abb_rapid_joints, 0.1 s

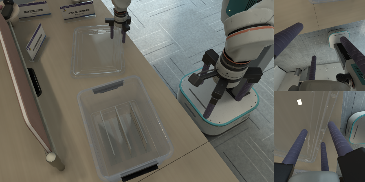R joints 136 4 -12 101 17 -34 44, 617 -356 39, 10 -4 -99, -80 -60 -5, 68. L joints 156 7 -8 74 27 -98 20, 635 361 392, 0 0 -100, 0 -100 0, 116. Torso joints 629. Camera 997 566 949, -26 -50 -83, -88 48 -1
T_ROB_R: MoveAbsJ [136.3,3.7,-11.5,101.2,17.0,-34.2,44.0], vmax, fine, tool0;
T_ROB_R: g_MoveTo 68.4;
T_ROB_L: MoveAbsJ [156.5,7.2,-8.1,73.7,26.9,-98.4,20.2], vmax, fine, tool0;
T_ROB_L: g_MoveTo 116.0;
Set_torso [628.6];

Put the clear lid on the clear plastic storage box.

T_ROB_R: MoveAbsJ [134.7,4.0,-11.3,100.8,16.8,-32.7,43.6], vmax, fine, tool0;
